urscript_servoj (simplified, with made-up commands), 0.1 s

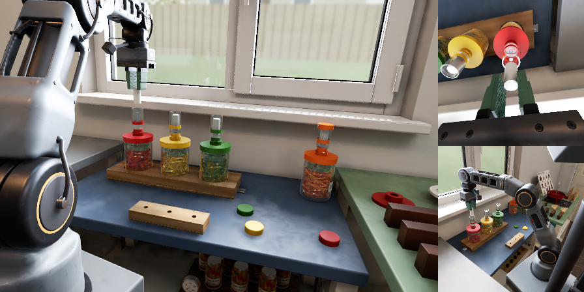R joints -23 25 64 0 91 12, 521 196 288, -1 0 -100, -18 98 0, 20. Torso joints 404. Base. Camera -116 -356 338, 88 38 -27, 41 -91 5
servoj([-0.4013, 0.4421, 1.1145, 0.0000, 1.5944, 0.2178])
rq_move(202)
set_torso([0.404])
set_base([0.000, 0.000, 0.0000])

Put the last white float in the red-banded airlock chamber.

servoj([-0.4005, 0.4393, 1.1274, -0.0002, 1.5842, 0.2168])
rq_move(215)
set_base([0.000, 0.000, 0.0001])
